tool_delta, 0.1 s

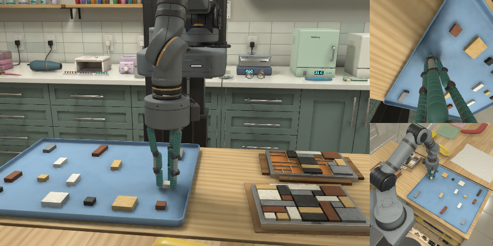R -41 382 776, -1 100 0, -33 0 -94, 23. Base. Camera 406, 0 30 95, 100 0 0

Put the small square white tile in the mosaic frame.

R502499484500500500477 B500500500
